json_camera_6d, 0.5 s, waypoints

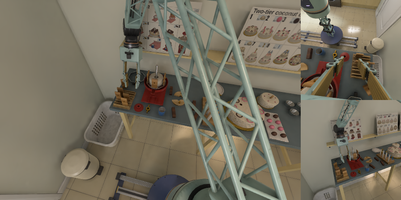R -128 -111 872, -7 85 52, -98 -17 15, 61. Base. Camera 844, 0 -59 -81
{"arm": {"position": [-0.128, -0.111, 0.872], "rotation": [-0.210, 0.494, -0.844, -0.975, -0.166, 0.146], "gripper": 0.061}, "base": [0.000, 0.000, 0.000]}

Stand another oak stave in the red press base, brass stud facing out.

{"arm": {"position": [-0.187, -0.055, 0.898], "rotation": [-0.209, 0.478, -0.853, -0.973, -0.186, 0.134], "gripper": 0.061}, "base": [0.000, 0.000, 0.000]}
